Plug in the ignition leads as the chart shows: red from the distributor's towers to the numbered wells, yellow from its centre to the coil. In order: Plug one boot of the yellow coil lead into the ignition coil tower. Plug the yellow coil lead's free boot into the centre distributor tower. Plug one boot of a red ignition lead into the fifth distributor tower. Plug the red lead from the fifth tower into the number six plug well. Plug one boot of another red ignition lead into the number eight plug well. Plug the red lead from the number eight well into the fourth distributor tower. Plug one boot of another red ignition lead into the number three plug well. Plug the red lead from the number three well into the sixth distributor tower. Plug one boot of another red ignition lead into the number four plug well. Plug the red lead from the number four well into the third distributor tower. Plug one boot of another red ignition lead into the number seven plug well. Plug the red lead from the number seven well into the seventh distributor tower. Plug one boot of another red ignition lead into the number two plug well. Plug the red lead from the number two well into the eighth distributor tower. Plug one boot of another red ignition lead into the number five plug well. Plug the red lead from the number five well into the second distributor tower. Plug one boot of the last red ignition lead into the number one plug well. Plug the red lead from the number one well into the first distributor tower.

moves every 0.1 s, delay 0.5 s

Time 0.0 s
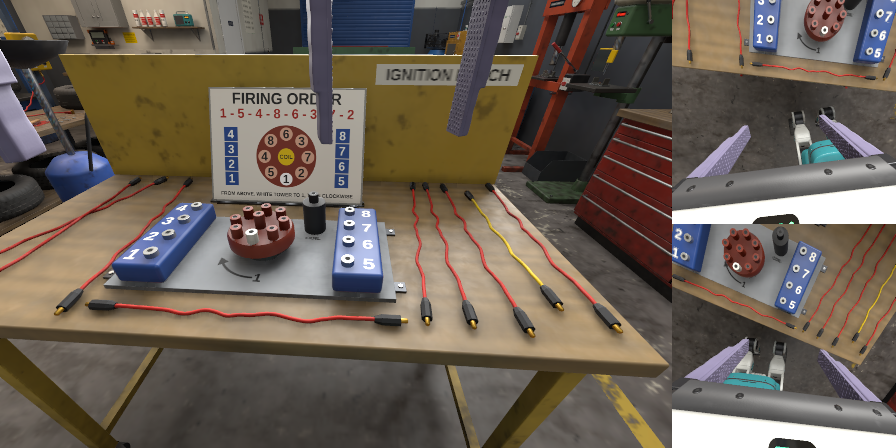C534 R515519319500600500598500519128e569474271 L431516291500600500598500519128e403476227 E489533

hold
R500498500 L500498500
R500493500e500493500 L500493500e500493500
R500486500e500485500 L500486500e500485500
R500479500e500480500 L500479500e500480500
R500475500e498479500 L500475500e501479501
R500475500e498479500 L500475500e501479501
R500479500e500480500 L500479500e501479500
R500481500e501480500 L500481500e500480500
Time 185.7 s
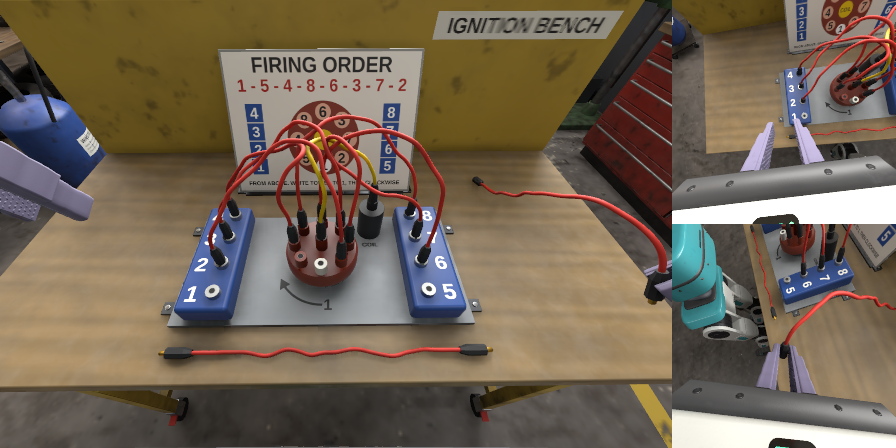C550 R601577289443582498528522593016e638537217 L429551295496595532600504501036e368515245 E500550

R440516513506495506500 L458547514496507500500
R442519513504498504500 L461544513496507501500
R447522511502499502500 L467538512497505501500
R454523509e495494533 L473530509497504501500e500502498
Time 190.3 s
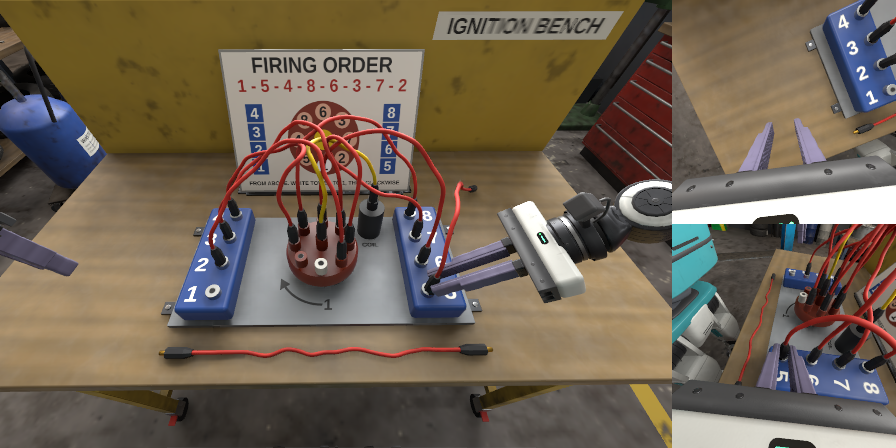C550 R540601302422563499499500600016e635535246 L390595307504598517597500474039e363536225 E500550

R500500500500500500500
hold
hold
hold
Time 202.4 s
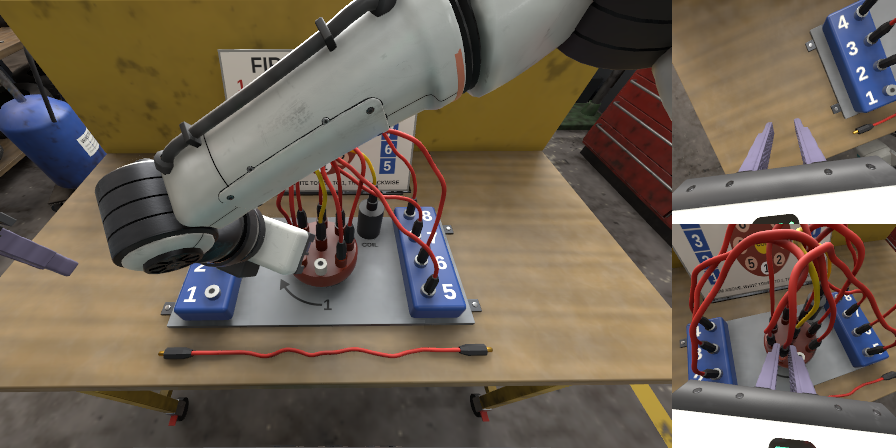C550 R486591315523582552591501459016e537501290 L390595307504598517597500475039e363536225 E500550

R500506499e501507503
R499506500e502510505
R499507500e502512506
R499508500e501510505
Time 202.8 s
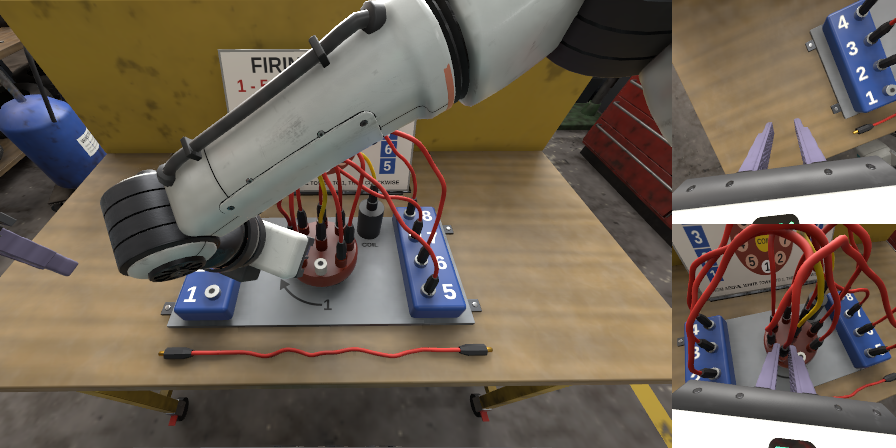C550 R486593315523582552592500460016e536502290 L390595307504598517597500474039e363536225 E500550

R499509500
R499511500
R499512499
R499511499
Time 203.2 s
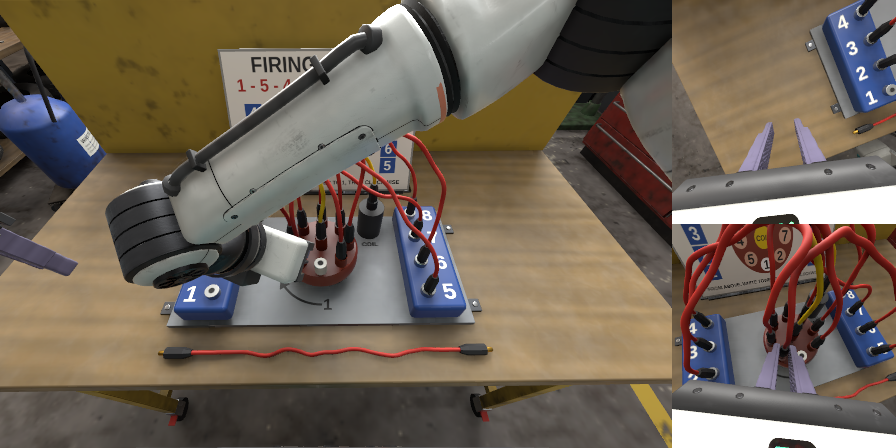C550 R486595315523582553591500460016e536505292 L390595308504598517597500474039e362536225 E500550

R499513499
R500501501500500500500
R500501501498500501500
hold
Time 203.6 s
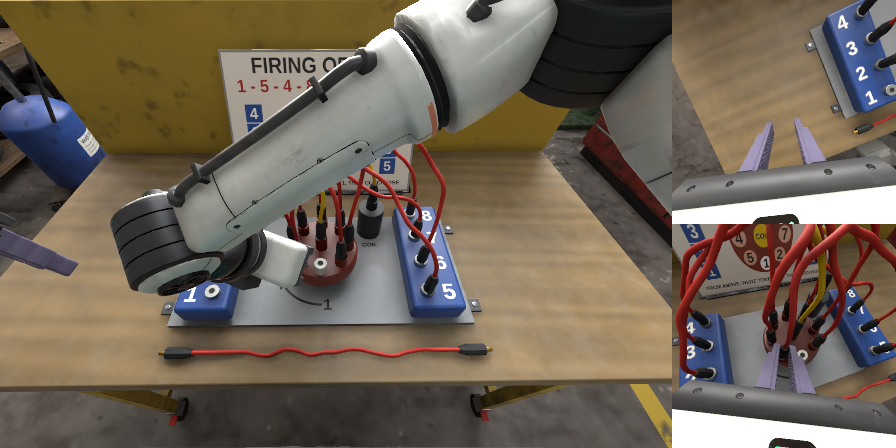C550 R486596315524581553591500459016e535507293 L390595308504598517597500474039e362536225 E500550

hold
R499501500
hold
R499501500500499500510
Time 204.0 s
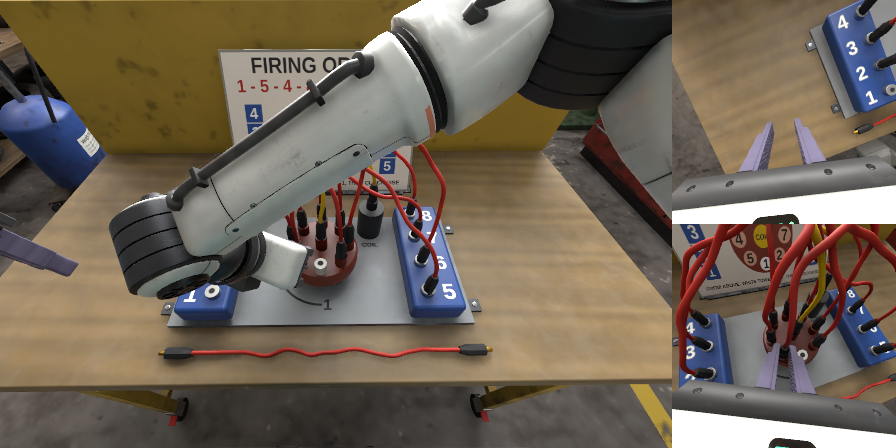C550 R486596315524582553591500459016e536507292 L390595307504598517597500474039e363536225 E500550

hold
hold
hold
hold
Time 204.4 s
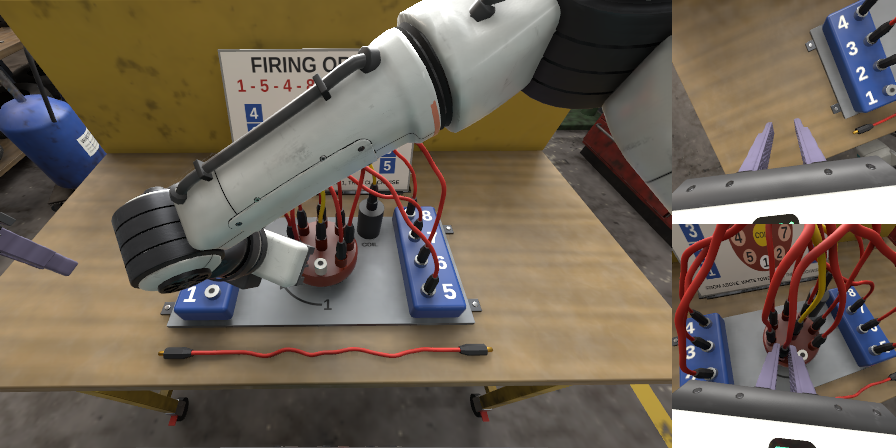C550 R486596315523582552591500459016e536507293 L390595308504598517597500475039e362536225 E500550

R499496497
R498490494
R496479490
R494469486
R494458485
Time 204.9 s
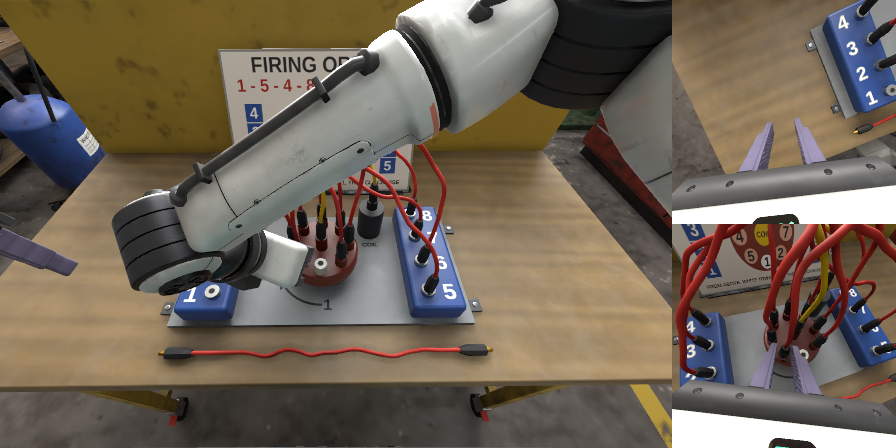C550 R486596315523582553592500460026e536507293 L390595307504598517597500474039e363536225 E500550

R494451486e504476489
R495446489e505474487
R496444492e506475487
R500445493498500500500e508478488
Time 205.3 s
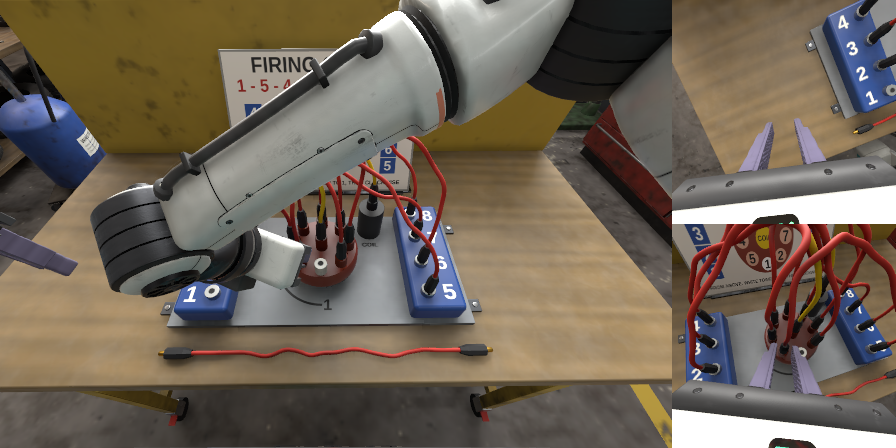C550 R485592312523582553592500460026e536505292 L390595307504598517597500474039e363536225 E500550

R504448494497500500500e512472483
R514457496494498500500e522474486
R526467498491497500500e535478490
R542479501489495500500e551487497
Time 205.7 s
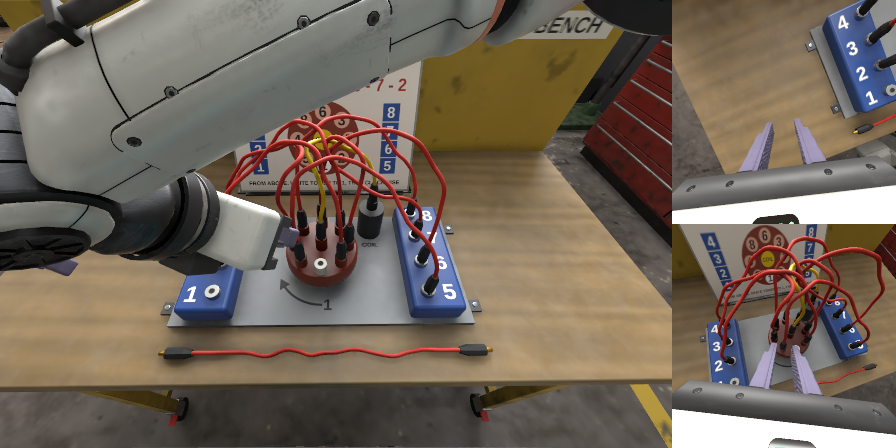C550 R482571307522582553592501460026e537495287 L390595307504598517597500474039e363536225 E500550

R554488503488493501500e564499504
R560494503491491501500 L504500498499502502500
R562496503495489501500 L510500496497506504500
R562495503497489501500 L518500491494512507500
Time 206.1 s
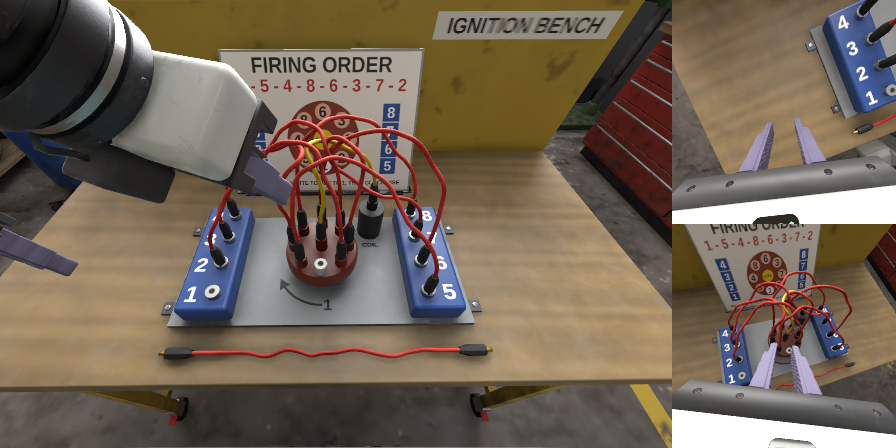C550 R484549304521585549592499462026e544484281 L390595308504598517597500474039e363536225 E500550

R563495504498489500500 L527499486492518510500
R563496504499489500500e565524478 L535499483490522513500
R563497504498490500519e561527473 L540499481488525516500
R561501504496490500500e553531472 L541499480487526516500
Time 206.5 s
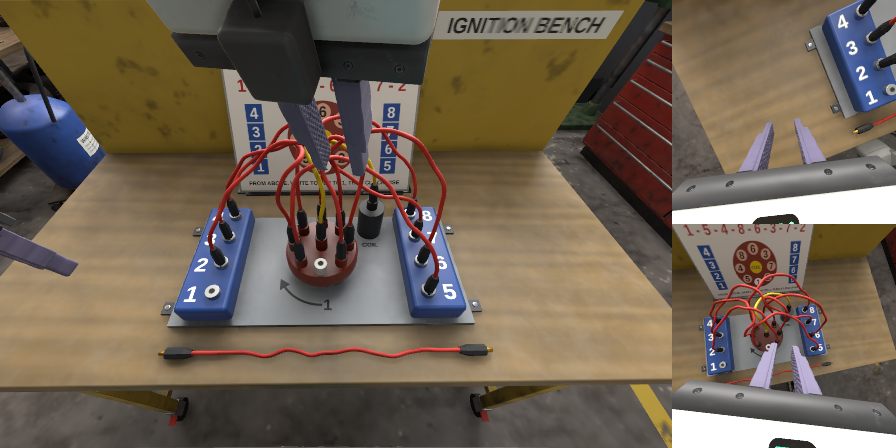C550 R509541305514592537597495474026e579484280 L391595307503599516596502472039e363535227 E500550

R558508504495491499540 L541499480486526516500
R552520504495492499540 L541500480486526516500e534478568
R547532503496493499540 L541500480487527516500e545477568
R544542502496494499540 L542499480487527515500e560474566
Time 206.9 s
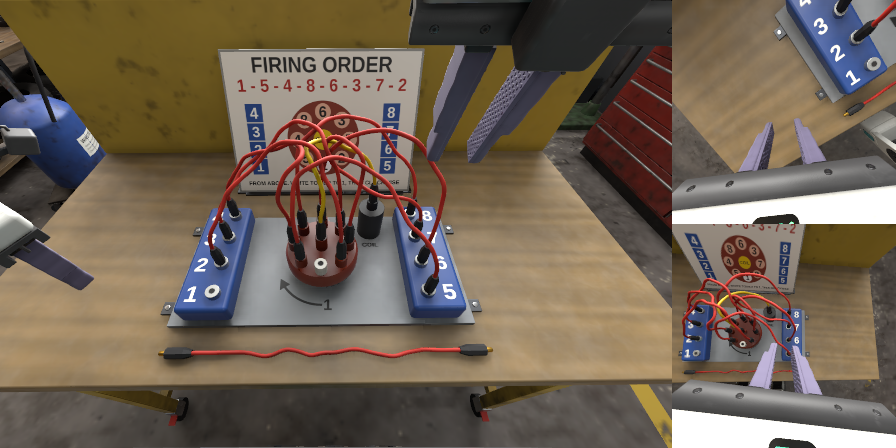C550 R533539306507593537599497490026e602492274 L401595302492599506586510450039e363532236 E500550

R540549502496494500524 L542499480487526515500e572477561
R538552502496494500500 L537503482488523514500e575481549
R538552502496494500500 L531508485489520512500e574487536
R538552502496494500500 L521515489492515508500e559491522
